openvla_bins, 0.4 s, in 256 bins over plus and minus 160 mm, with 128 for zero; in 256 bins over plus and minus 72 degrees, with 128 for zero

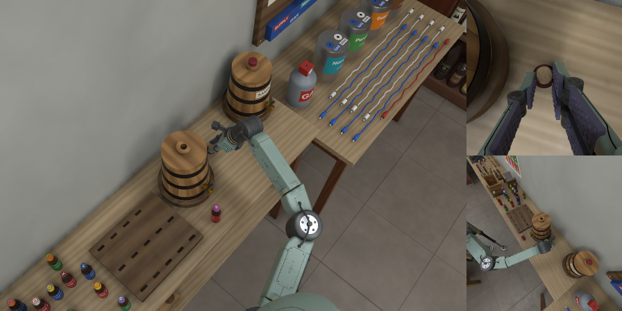R -70 -32 1716, -50 24 83, 42 -77 47, 19. Base. Camera 1496, 6 -50 -86

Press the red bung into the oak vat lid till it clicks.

132 122 115 128 128 128 20 128 128 128
